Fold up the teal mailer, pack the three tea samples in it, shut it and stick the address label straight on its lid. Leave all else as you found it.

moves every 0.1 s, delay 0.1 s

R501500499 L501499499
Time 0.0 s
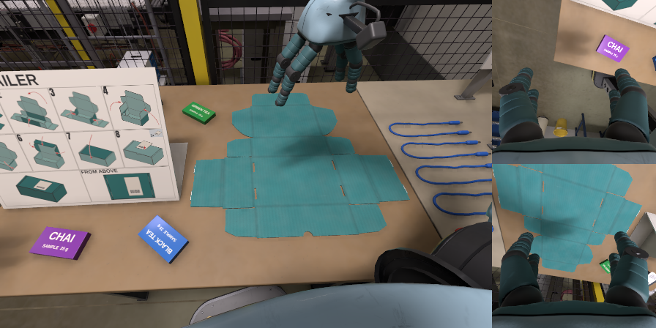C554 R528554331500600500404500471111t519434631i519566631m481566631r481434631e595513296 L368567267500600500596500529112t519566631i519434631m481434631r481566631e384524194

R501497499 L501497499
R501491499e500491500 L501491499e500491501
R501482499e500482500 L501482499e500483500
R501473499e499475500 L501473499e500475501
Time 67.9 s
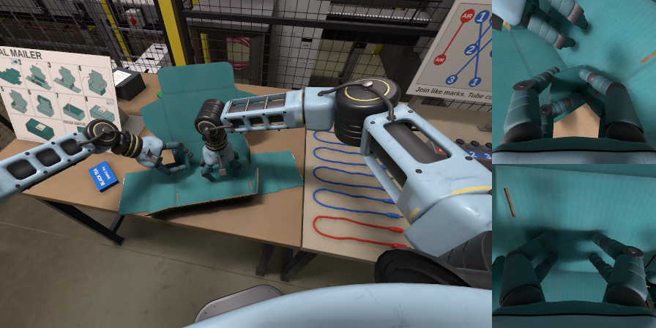C554 R480637342501600501403501474051t519464632i519532631m481532631r481465632e550560323 L450629347563573525460559430026t519514631i519472634m481505622r481516631e392565266

Rt500517497i500477494m500476494r500525494 L479504483i500529490m500451513
Rt500514497i500480495m500480495r500522495 L468503482504508500500i500530489m500448511
Rt500510499i500492499m500492499r500507499 L460503484i500531489m500449508r500499500
Rt500495503i500517504m500517504r500483504 L459503486i500527489m500454504
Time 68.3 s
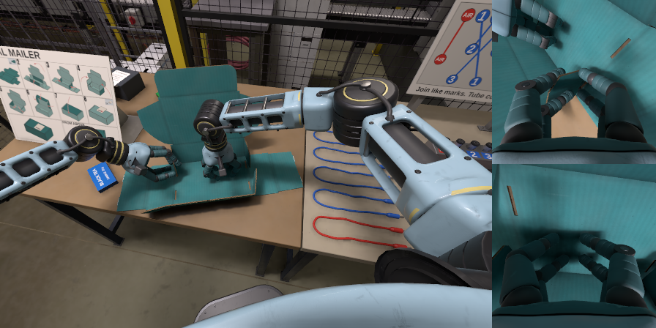C554 R480638342502600500404502473024t518473628i519514627m481513627r481486627e549560321 L441629340564573524452562438014t519514631i519484631m481490630r481514631e387565258

Rt500492504i500520505m500523505r500481504 L471501491m500458502
Rt500492503i500522504m500526504r500479503 Lm500469499
Rt500493503i500520503m500525503r500482502 Li500501500m500495499
Rt500493502i500520502m500523502r500486501 Li500487507m500514500
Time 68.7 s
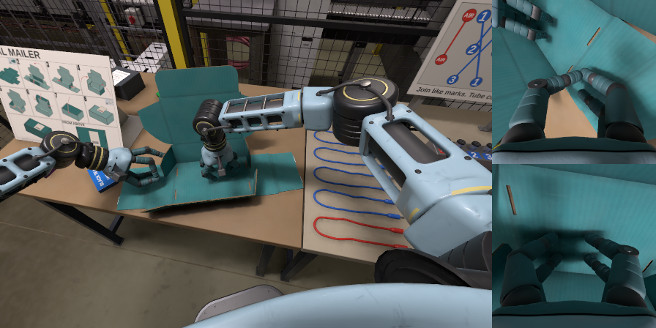C554 R480638342501600500404502473038t518470630i519524629m481525629r481471630e549560321 L432630336565572524452563439000t519515632i519504623m481450634r481514631e384565253

Rt500492502i500519502m500520502r500490501 Li500484508m500523500
Ri500516502m500517501 Li500485506m500526498
Rt500491502i500513501r500498500 Lm500522497
Rt501490502i500511501m500512501r500501500 L500501502m500515497
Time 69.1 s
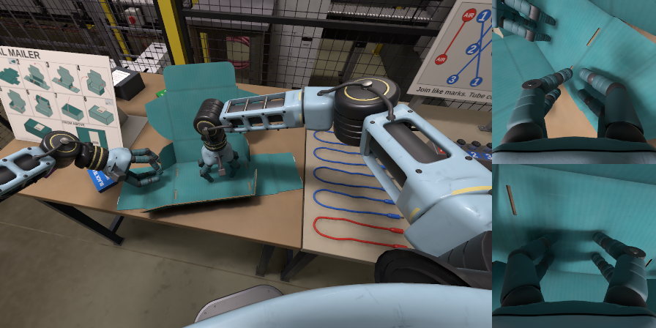C554 R480637342500600500404500473048t518470631i519535631m481538631r481460631e549560321 L432630336565572523452563439009t519514631i519489630m481474634r481514631e384565253

Rm500507500r500502500
Rt501490501i500508501m500503501r500505500 L501501502m500504499
Rt500489501m500501501r500506500
Ri500506501m500499501
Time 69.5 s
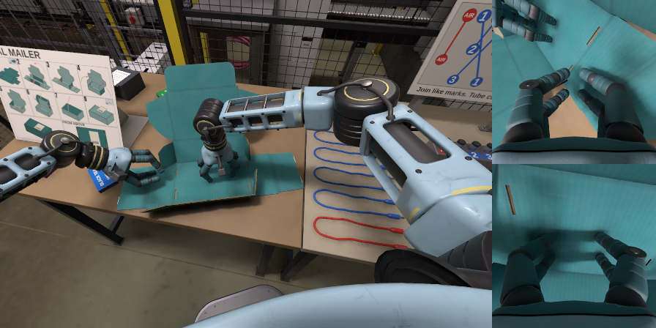C554 R480637341500600500404500473051t519469631i519537631m481542631r481462631e550560321 L432630337565572523452563439012t519514631i519486631m481485631r481514631e384565253

Rm500497501r500504500
Rt500489501i500505501m500496501
Ri500504501m500495500 L507501504501505501500
Rm500493500 L519503510503515502500
Ri500503501m500492500r500503500 L531504515505520502500
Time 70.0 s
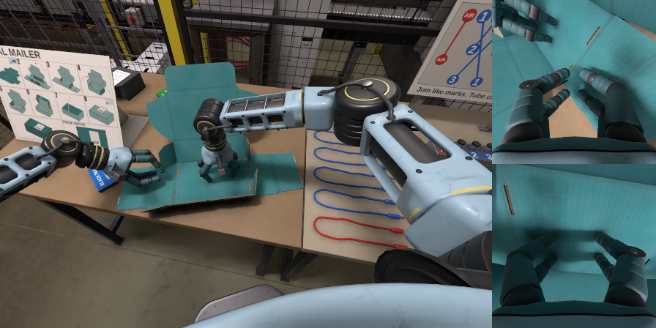C554 R480637342500600500404500473052t518467631i519536631m481541632r481465631e550560321 L433630337565572523451563440012t519514631i519486631m481485631r481514631e385565254

Rt501490501m500491500r500504500 L539503517504515501500
Ri500503501m500490500 L541501517
Ri500502501m500489500r500505500 L538501520
Rm500489499r500505499 L532502524498498500500m500494502
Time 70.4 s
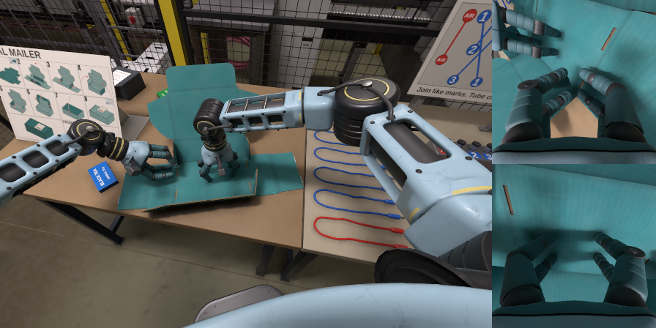C554 R479637342500600500404500473052t519467631i519536631m481539632r481465631e550560322 L444630342568572514440565453015t519514631i519483632m481491629r481514631e393567263

Ri500502501m500488499r500506499 L523503526494494499500m500494502
Ri500501501m500488499 L515504523492492499500m500494502
Rm500492499r500501500 L508503515494493500500
Rr500498500 L500501504499498501500m500498501
